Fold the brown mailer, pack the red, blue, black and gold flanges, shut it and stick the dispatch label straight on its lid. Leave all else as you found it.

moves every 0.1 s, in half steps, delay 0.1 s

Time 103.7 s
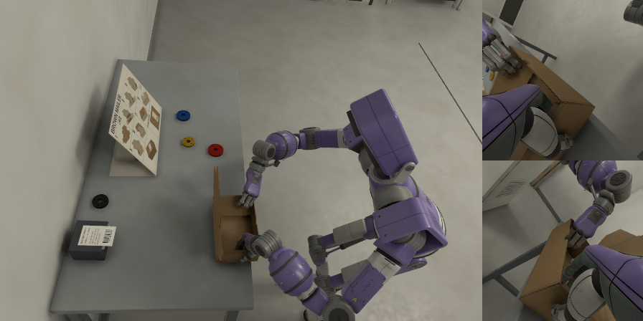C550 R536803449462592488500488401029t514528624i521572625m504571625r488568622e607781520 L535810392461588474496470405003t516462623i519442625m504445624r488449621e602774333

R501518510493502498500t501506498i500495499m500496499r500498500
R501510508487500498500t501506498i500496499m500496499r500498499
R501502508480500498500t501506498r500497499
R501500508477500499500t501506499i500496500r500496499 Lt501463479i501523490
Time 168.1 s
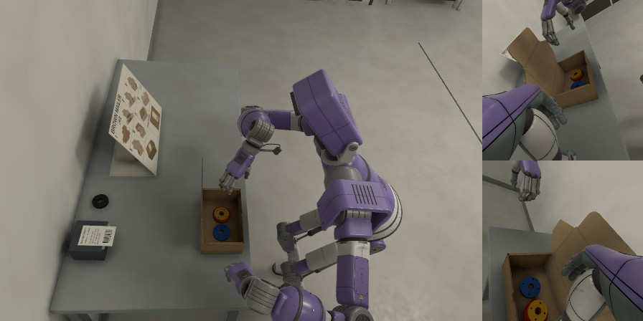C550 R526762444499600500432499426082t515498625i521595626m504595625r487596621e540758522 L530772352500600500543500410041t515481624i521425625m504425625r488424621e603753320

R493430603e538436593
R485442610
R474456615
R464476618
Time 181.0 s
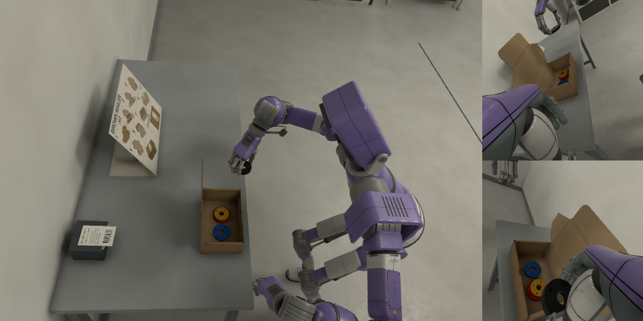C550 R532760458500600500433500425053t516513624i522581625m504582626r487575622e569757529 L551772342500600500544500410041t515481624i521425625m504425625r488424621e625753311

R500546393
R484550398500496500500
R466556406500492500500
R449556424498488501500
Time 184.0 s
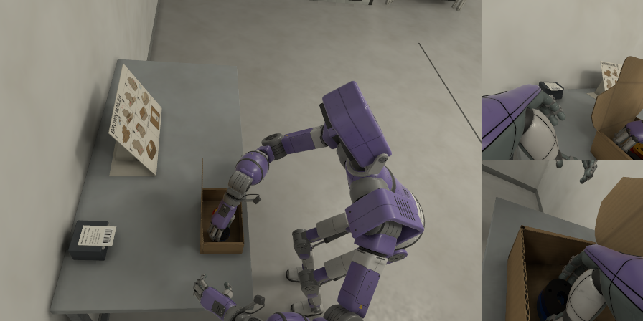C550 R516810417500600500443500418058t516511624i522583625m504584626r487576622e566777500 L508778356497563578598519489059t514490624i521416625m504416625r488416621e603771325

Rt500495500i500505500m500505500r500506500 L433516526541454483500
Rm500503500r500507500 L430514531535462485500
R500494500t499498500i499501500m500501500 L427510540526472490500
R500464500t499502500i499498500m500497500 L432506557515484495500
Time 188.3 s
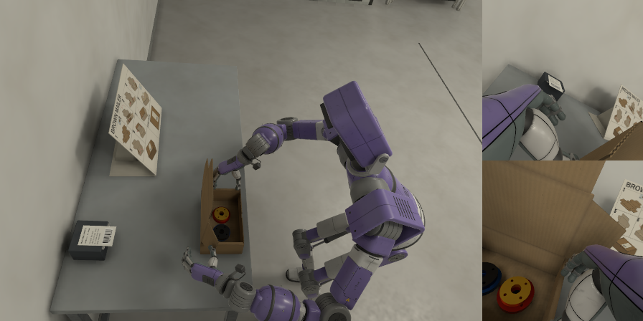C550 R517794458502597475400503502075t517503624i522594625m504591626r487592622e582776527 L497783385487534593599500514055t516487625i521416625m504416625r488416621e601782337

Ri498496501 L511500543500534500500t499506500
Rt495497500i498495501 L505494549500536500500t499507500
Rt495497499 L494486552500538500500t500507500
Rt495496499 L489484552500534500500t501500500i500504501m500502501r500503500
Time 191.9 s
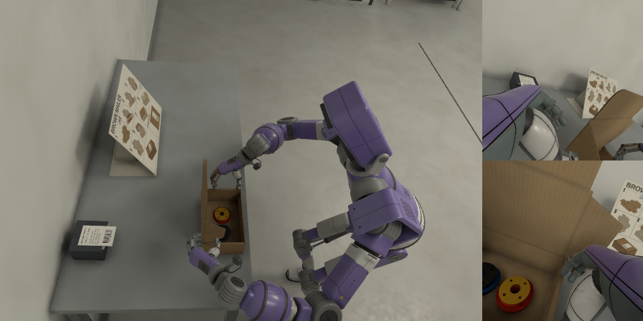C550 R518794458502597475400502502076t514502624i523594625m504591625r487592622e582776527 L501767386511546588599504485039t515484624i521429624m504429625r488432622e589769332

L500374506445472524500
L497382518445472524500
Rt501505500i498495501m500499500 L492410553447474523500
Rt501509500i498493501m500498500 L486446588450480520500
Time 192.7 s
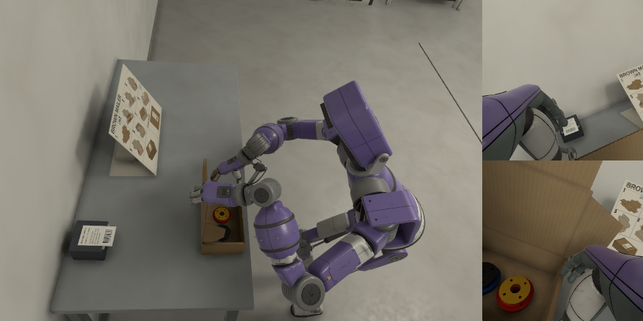C550 R518794458502597475400502501075t515502624i523595625m504590625r487592622e582776527 L497731405465590526594534506034t516478624i521429625m504428625r488429622e567742341

Rt500503500i498495501 L491504538489496504500
hold
Rt500505500
hold
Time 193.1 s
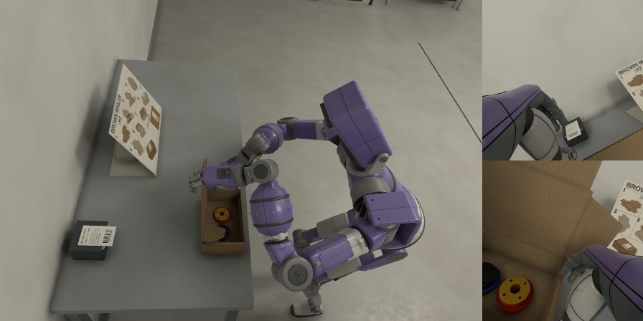C550 R518794458502597475400502501076t515502624i523594625m504590625r487592622e582776527 L496731414462591515592538506034t516478624i521428625m504428625r488429622e561739350

Rt501504501
Rt501503500i498496500
Rt501502500 L494502500
L492504501
Rm500501500
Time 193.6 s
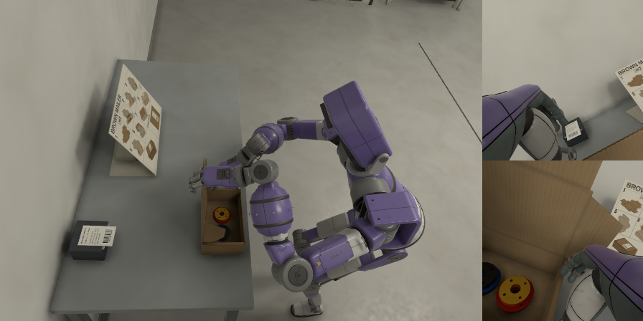C550 R518794458502597475400502501076t514502624i523594625m504591625r487592622e582776527 L496731414462591515592538506034t516478624i521428625m504428625r488429622e561739350

R504528501
Rt501502501i498497501
hold
L498510501t499498500i500503500m500503500r500502500e504500492
L504540501499500503500t500496500m501501500e512518484
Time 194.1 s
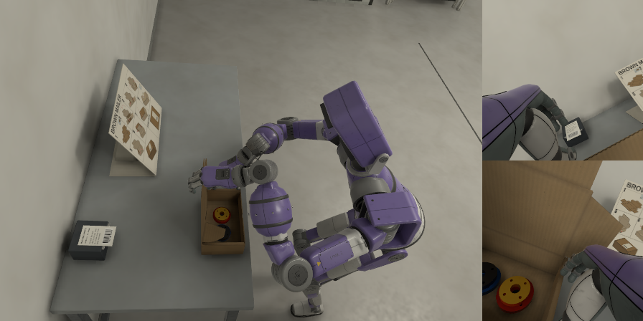C550 R518794458502597475400503501076t515502624i523594625m504591625r487592622e582776527 L495732414462591515592538506034t515478624i521429625m504429625r488429622e561739350

Rt500502500i498496501 L512566498t501483497i500510498m501505499
Rt500505500i498495501m500499500 L512568498501500502500t500499500i500501500m500501500
Rt500506500i498494501 L508552499501500504500t501491498i500506499m500504499r500504500
L504530501t499504502i500499501m500501501r500502500
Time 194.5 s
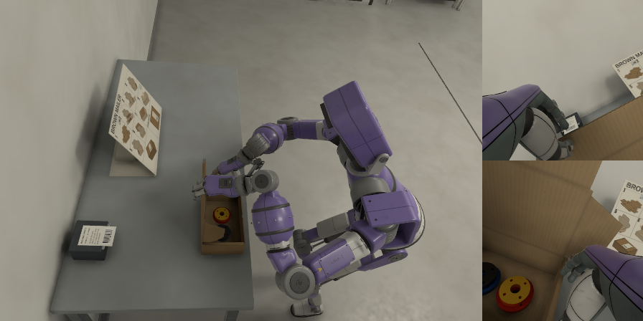C550 R518794458502597475400502501076t515502624i523594625m504591625r487592622e582776527 L498743414460590515592540506021t516469623i521434625m504432625r488431621e564745347

Rt500504501i498495501 Lt500498500i500502500m500501500r500503500
Rt500503501 Lt501484495i500509497m500505499r500502500
Lt500498500i500503500m500504500r500505500
Ri498496500 Lt499502502i500501501r500505500
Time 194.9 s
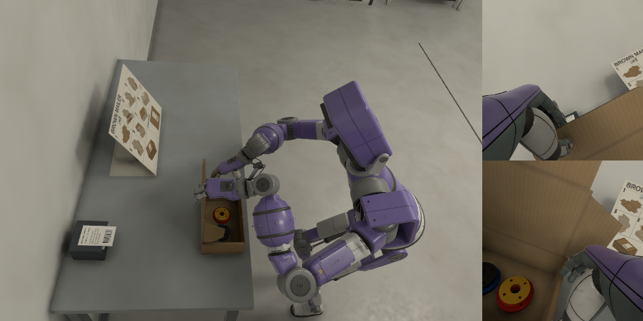C550 R518794458502597475400502501076t515502625i523594625m504591625r487592622e582776527 L498745414459590515591540506007t516461621i521441623m504436624r488434621e565748346

Rt500507500i498494500m500499500 Lt499506503i500499502m500503501r500505500
Rt501512500i498491501m500498500 Lt500501502i500503501m500504501r500505500
Rt501511500 Lt500497500i500504500m500505500r500505500
Rt500508500i497492501 Lt500496500i500505500m500505500r500505500
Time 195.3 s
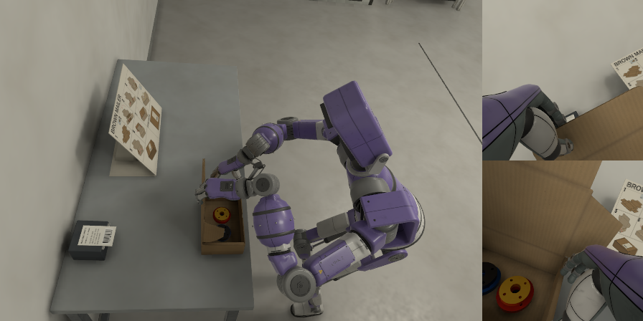C550 R518794458502597475400503501075t515502624i523595625m504589625r487592622e582776527 L498745414459590515591540506010t515466625i521441626m504440626r488441622e565748346

Rt500506501i497493501m500501500 Lt500495500i500506500m500506500r500505500
Rt500504501i497494501 Lt500496500i500505500m500505500r500505500
Rt500503501i498495501m500502500 Lm500506500r500504500
Rt500502500 Lt501486495i500509497m500503498r500505500
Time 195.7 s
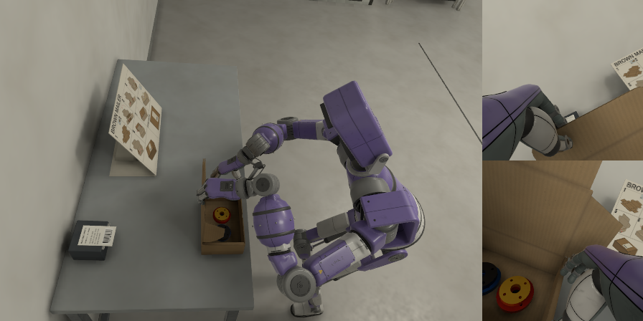C550 R518794458502597475400503501075t515503625i523594625m504590625r487592622e582776527 L498745414459590515591540506002t515462625i521445626m504446626r488446622e565748346

Rt500504500 Lt503470486i499517492m500506496r500504498
Rt501509500i498492501m500499500 Lt506459475i498524487m501510493r501507497
L498504501501500502500r501507496
Rt501507501i498493501 L506504500502502514500t505460476i496524487m501511494
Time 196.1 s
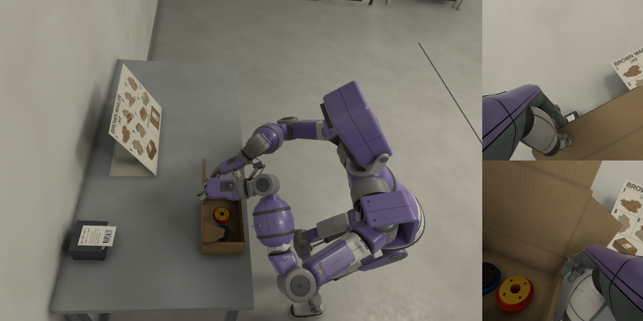C550 R518794458502597475400502501075t515503624i523594625m504590625r487592622e582776527 L498746414459590515591540506000t516459624i522447625m505448625r487448622e565748346

Rt500505501i498494501 L517508501504502526500i497525487
Rt500504500i497495500m500501500 L525514500507504536500t506461477
Rt500503500 L525520500508506539500
Rt500506500i497494501m500500499 L527528500507506542500e556552463
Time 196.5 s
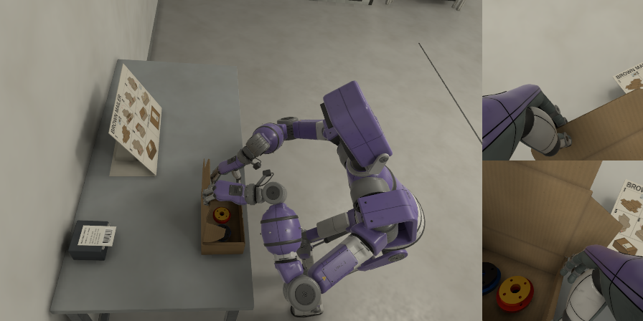C550 R518794458502597475400503501075t515503625i523595625m504590625r487592622e582776527 L502746414445582519584555506000t515459624i522447626m506448625r487448622e570753341

Rt500505500 L525536500506508544500
Rt500503500i498494501 L523546499506508544500
Rt500502500i498495500m500501500 L518556498506510544500
Rm500501501 L514562498506510546500
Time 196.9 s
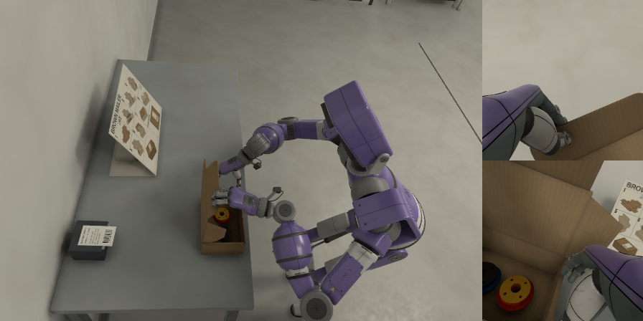C550 R518794458502597475400502501075t515503624i523595625m504590625r487592622e582776527 L508749414421555526558581504000t516457623i522446626m506447625r487447622e583764335

Rt500501501 L506564498504510545500e570562497
L501562497503510541500
Rt500501500 L496556499501510535500
Ri497496501m500501500 L491552499501508529500t506461476i497523488r502507497
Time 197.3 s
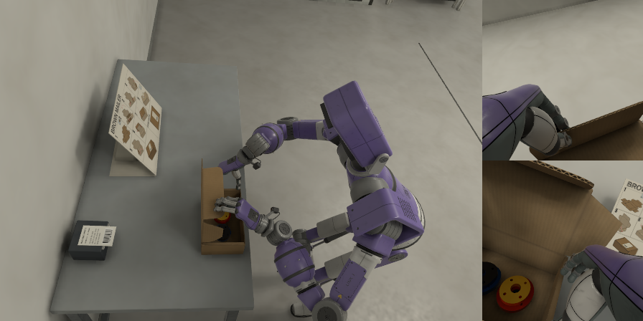C550 R518794458503597475400503501075t515503625i524595624m504591625r487592622e582776527 L510758414409526533528596502000t515459624i522448625m506447625r487446622e597777333

L489550499502506525500
L487544500501502516500
L485542500501502510500t504470485i498516493m499509496r501505498
Rt500500501 L487534500501504502500t501491497i499505498m499503499r500503499
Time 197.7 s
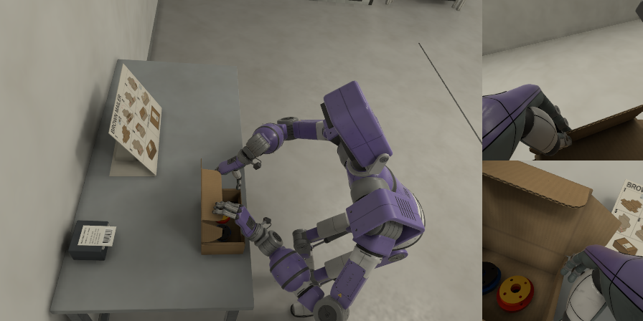C550 R518794458502597475400503501076t515503624i523595625m504592625r487592622e582776527 L509763414406507534508600501000t515459624i522448626m506445625r487444622e601783337

Lt500501500i500500499m500501500r500501500
Lt501502500i501500499m501501499r500501499
Lt501501499i500499499m501500499r500501499
Rt501505500i498494501m500499500 Lt501501499i500498500m500500499r500501499
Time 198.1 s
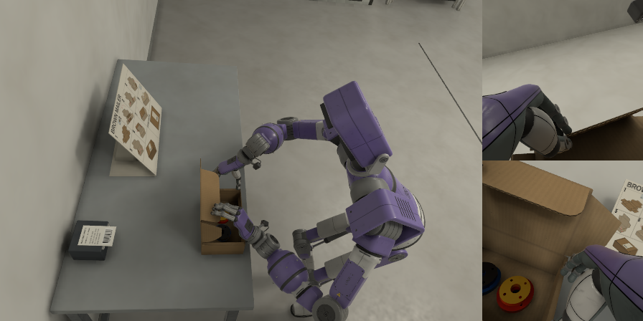C550 R518794458502597475400503501076t515503625i523595625m504592625r487592622e582776527 L509765414407506535507600500003t514463625i522446626m506443626r487441623e600783338

Rt501508500i498492501m500498500 Lt501506499i500494500m500496499r501498499
Rt501510500m500497500 Lt501512500i500488500m499489499r500491499
Rt501508500m500498500 Lt500509501i499490500m499487500r501493499
Rt500506501i498493501m500500499 Lm498489500r501495498
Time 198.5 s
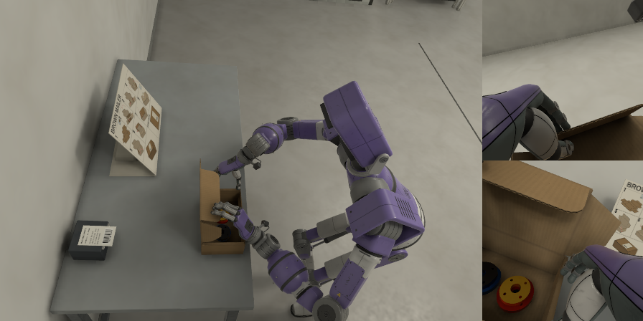C550 R518794458502597475400503501074t515503624i523595625m504589625r487592622e582776527 L509766414407507536508600500020t515471624i522436625m506434625r487433622e600783338

Rt500504501i498494501m500501500 L496500499500498494500t500503501i499497500m497492500r501497498
Rt500503500i498495501 L502480493502496479500t500506500i500493500m499495500r501493498e522508495
Rt500502500 L511458488503496463500i500493499m500500501
Rm500501500 L514446485501496458500i500495499m501501500r500496500
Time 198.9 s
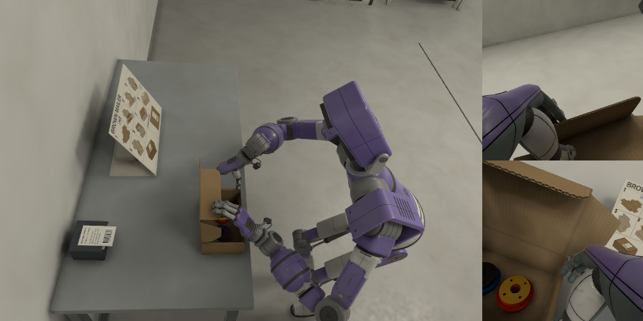C550 R518794458502597475400503501075t515502625i523594625m504590625r487592622e582776527 L509763413408517534519598502036t515477625i521427626m504424625r488425620e602784337

L510444480501492458500t500506500i500493499m500498500r500497501e472442459
Rt500501500i498496500 L507446475499490456500i500497500e455424458
L503458463497492453500t500505500m500497500r500498501
L500474441499498446500t500508500i500496501m500493500r499494501
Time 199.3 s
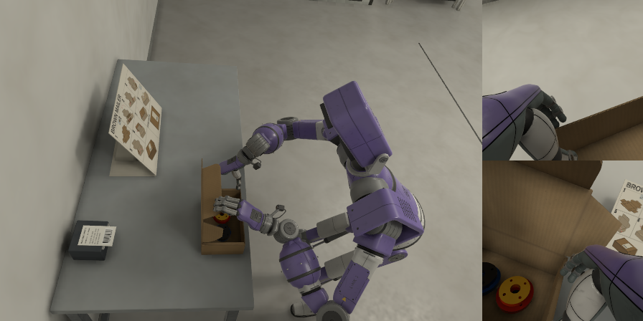C550 R518794458502597475400502501076t515502624i523594625m504591625r487592622e582776527 L512752408415544530548588504046t515483625i521421625m504423625r488421621e598774330

R504518499501500496500 L495488424504502440500m500494500e512380431
R501498497498500501500 L493492412507504435500e527374435
R497478503491500505500t500506501i498491501m500496500r500492500 L495500418507502437500r500499500e530400455
R494466535478500505500t501520500i499484501m500492500 L500526435505498437500t500505500i500495500m500495500r500496500
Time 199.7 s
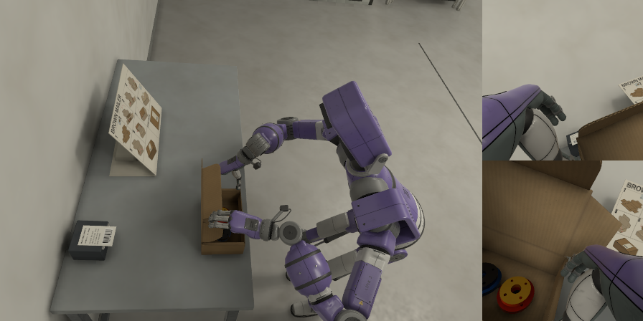C550 R518794458502597474400502501075t514503624i522593625m504591625r487592622e582776528 L512751394438572531577564505057t515489625i521417626m504417625r487416622e599751317

R493468571467500502500t502535496i499478499m500488499 L504560461502494441500
R485470599456502501500t500497499i500499500m500499500r500499500 L505592484499492446500
R470468604448504502500t500492500i500504500m500499500r500499500 L508608498495490451500m500499500
R439474585442508504500t499483501i500509500m500502500 L507614508494490454500
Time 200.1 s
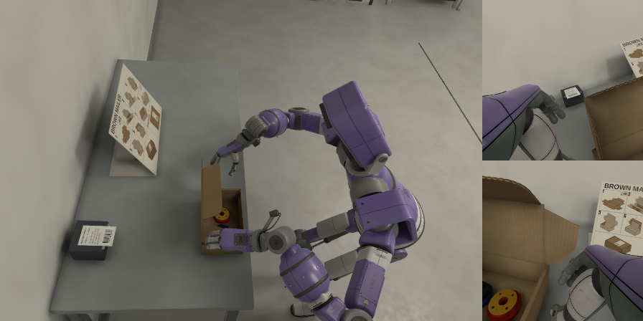C550 R515786473499586449400500501045t515521624i521578625m504583625r487584622e594772539 L515765384476592531597522510067t515494625i521413626m504412625r487412622e599744315

R407484563439514505500 L504608520494490460500e455530531
R393496545439516507500 L501584537497494478500
R389500533441516506500 L499560551498498492500
R388502517447514506500 L499546549
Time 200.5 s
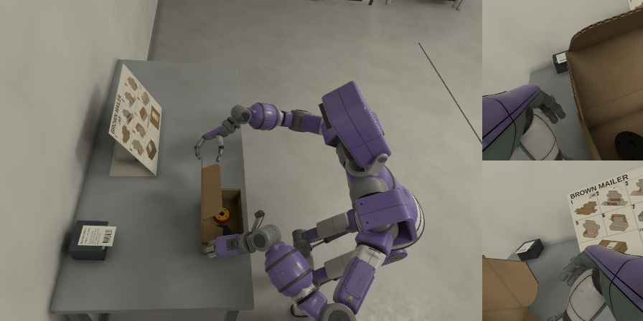C550 R495782485491556418401499511058t515510624i521583625m504583625r487584622e596774539 L516786390496596528599500515067t515494625i521412626m504412625r487412622e591750321

R394502492459512505500 L497536537
R422502452478508503500 L498530521
R452500423 L500526513
R483500421 L504522505499500498500
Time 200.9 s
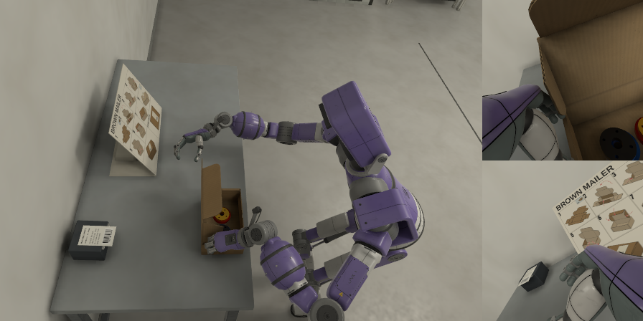C550 R476781480484534407402500517058t515510624i521583625m504583625r487584622e582780524 L516793396496596527599500515067t515494625i521412626m504412625r487412622e587756326

R499500437500500500500 L505520503498500494500
R502500466 L507526502497500490500
L507528502496500493500
R499502498 L509532501496500493500t500501500
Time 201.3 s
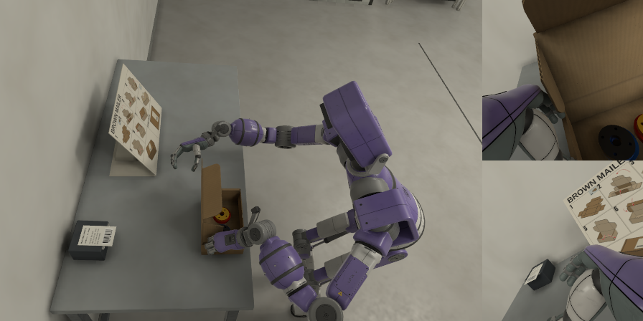C550 R475781470483534407402500518058t515510624i521583625m504583625r487584622e580781519 L516794397498596526599498515066t515493624i521412625m504412625r487412622e586757327

Lt500502500
L507534502498502492500
Li499502500
Lt499503500
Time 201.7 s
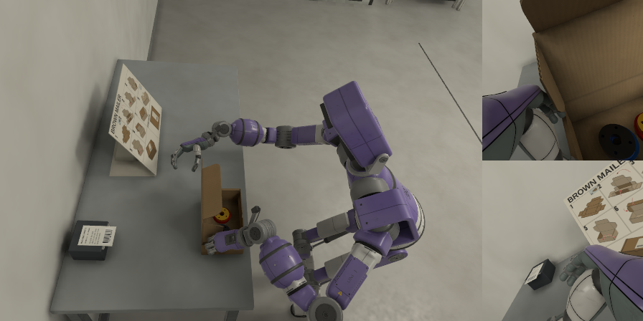C550 R475781469483534407402500518058t515510624i521583625m504583625r487584622e580781519 L516794397498597525599498515066t516492624i522411625m504412625r487412622e586757327

Lt499504500
Li498503501
Lt498504500
R496502499
R494504500
Lt499505500i499503501
hold
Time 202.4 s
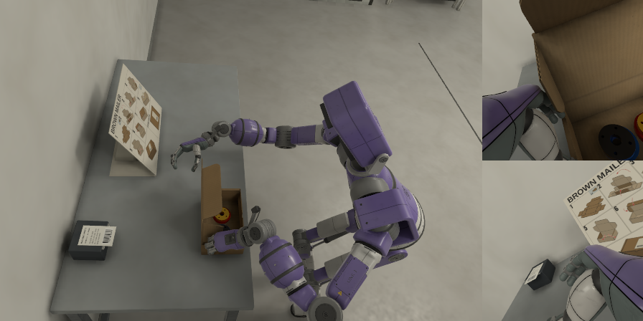C550 R475781469483534407402500518058t515510624i521583625m504583625r487584622e579781519 L516794397498597525599498515066t515493624i521411625m504412625r487412622e586757327

Lt498505500
Li499503500
R504502499
R514502498500496500500
R527502498500494500500 Lt498505499
